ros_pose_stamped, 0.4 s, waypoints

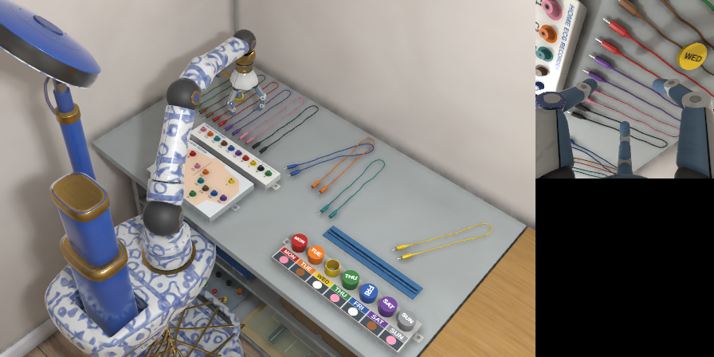R 585 189 80, -2 0 -100, 100 0 -2, 88, tips 0 -52 147, 45 26 146, -45 26 147. Base. Camera -624 -978 1487, 52 45 -73, 67 -74 2
pose: {position: {x: 0.5851, y: 0.1888, z: 0.0796}, orientation: {x: -0.707, y: -0.707, z: 0.005, w: 0.007}}
gripper: {position: 0.0879}
thumb: {thumb_x: 0.0000, thumb_y: -0.0519, thumb_z: 0.1469}
index: {index_x: 0.0450, index_y: 0.0260, index_z: 0.1465}
middle: {middle_x: -0.0450, middle_y: 0.0260, middle_z: 0.1467}
base: {forward: 0.0000, left: 0.0000, turn_left: 0.000}

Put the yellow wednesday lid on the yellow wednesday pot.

pose: {position: {x: 0.5850, y: 0.1880, z: 0.0800}, orientation: {x: -0.707, y: -0.707, z: 0.005, w: 0.007}}
gripper: {position: 0.0883}
thumb: {thumb_x: 0.0000, thumb_y: -0.0521, thumb_z: 0.1469}
index: {index_x: 0.0454, index_y: 0.0260, index_z: 0.1471}
middle: {middle_x: -0.0453, middle_y: 0.0263, middle_z: 0.1467}
base: {forward: 0.0000, left: 0.0635, turn_left: 0.000}
